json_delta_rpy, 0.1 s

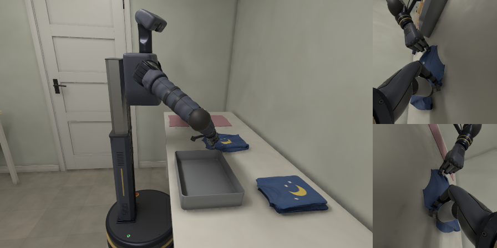R 468 -65 18, 43 7 -90, 7 99 11, 0, tips 15 33 125, 18 50 125, 6 44 65, -10 40 58, -21 40 53. L 461 121 17, 43 -6 -90, -7 99 -10, 0, tips 14 -37 125, 17 -52 126, 7 -44 67, -10 -40 59, -21 -40 54. Base. Camera 135 -1159 592, 12 93 -35, 99 -12 4

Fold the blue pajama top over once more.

{"right": {"position": {"x": -7.3, "y": 0.4, "z": 2.9}, "rotation": {"roll": -0.2, "pitch": -0.1, "yaw": 0.0}, "middle": {"middle_x": 0.0, "middle_y": 1.0, "middle_z": -0.9}, "ring": {"ring_x": 0.1, "ring_y": 0.8, "ring_z": -1.0}}, "left": {"position": {"x": -7.0, "y": -0.3, "z": 2.8}, "rotation": {"roll": 0.2, "pitch": 0.1, "yaw": 0.0}, "thumb": {"thumb_x": -1.0, "thumb_y": 3.5, "thumb_z": 3.4}, "index": {"index_x": -1.2, "index_y": -3.2, "index_z": 3.1}, "middle": {"middle_x": 0.0, "middle_y": 0.0, "middle_z": -1.9}, "little": {"little_x": -0.2, "little_y": -0.6, "little_z": -1.3}}}
